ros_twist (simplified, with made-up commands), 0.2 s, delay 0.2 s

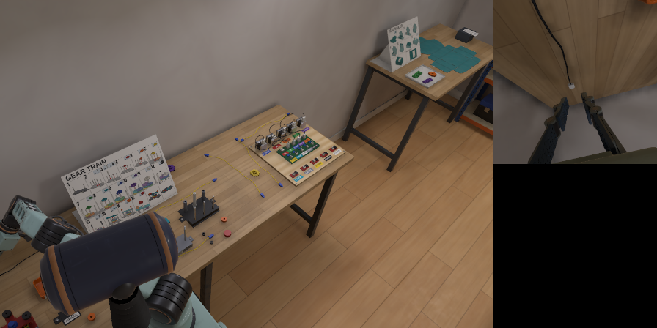R 650 391 84, -3 72 -70, -100 -3 0, 32. Base. Camera -406 218 1384, 49 -51 -71, -65 -75 9

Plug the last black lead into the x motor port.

twist: {linear: {x: 0.006, y: 0.026, z: -0.038}, angular: {x: 0.00, y: 0.00, z: 0.00}}
gripper: {position: 0.032}
cmd_vel: {linear: {x: 0.000, y: 0.000}, angular: {z: 0.00}}
